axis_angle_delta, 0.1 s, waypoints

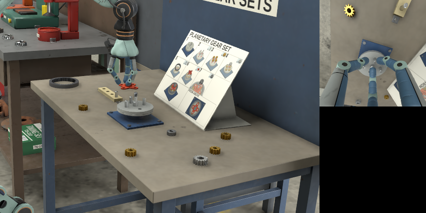R 328 -439 128, 0 -1 -100, 86 -51 1, 22, tips 0 -19 146, 16 10 146, -16 9 147. Base. Camera -891 -1692 619, 71 63 -32, 67 -74 5

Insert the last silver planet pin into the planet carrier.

position: 4.4 6.4 0.2; rotation: 0.99 0.09 0.03 0.3; gripper: 2.2; thumb: 0.0 -0.1 0.0; index: 0.0 0.0 0.0; middle: -0.1 0.1 0.0
base: 0.0 0.0 0.0
